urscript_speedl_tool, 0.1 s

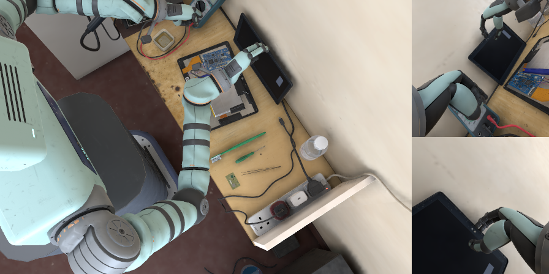R 141 1087 440, 72 52 46, 44 -85 28, 29, tips 12 20 104, 20 61 105, 5 63 106. L -30 1157 560, 41 91 6, -90 41 -12, 0, tips 18 -37 68, 15 -40 105, 5 -37 62. Base. Camera 1242, 0 98 19, 100 0 0

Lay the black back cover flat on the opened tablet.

speedl(in_tool([-0.006, -0.024, -0.047, 0.00, 0.00, 0.00]), a=5) # right
rq_move(213) # right
set_thumb([0.000, 0.000, 0.000]) # right
set_index([0.000, 0.000, 0.000]) # right
set_middle([0.001, -0.017, -0.010]) # right
speedl(in_tool([0.000, 0.000, 0.000, 0.00, 0.00, 0.00]), a=5) # left
rq_move(255) # left
set_thumb([0.000, 0.000, 0.000]) # left
set_index([0.000, 0.000, 0.000]) # left
set_middle([0.000, 0.000, 0.000]) # left
set_base([0.000, 0.000, 0.00])
